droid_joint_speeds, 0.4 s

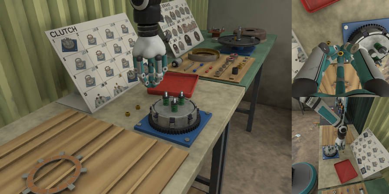R joints 6 48 85 0 47 -122, 666 -62 102, -1 0 -100, -44 90 0, 9, tips 0 -13 146, 13 -4 147, 7 11 146, -7 10 147, -11 -4 146. Torso joints 733. Camera 331 532 398, 46 -76 -45, -87 -49 -6

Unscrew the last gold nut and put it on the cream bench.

[0.10, 0.64, -0.74, 0.03, 0.10, 0.50, 1.00, 0.000, 0.000, 0.000, 0.000, 0.000, 0.000, 0.000, 0.000, 0.000, 0.000, 0.000, 0.000, 0.000, 0.000, 0.000, 0.000]
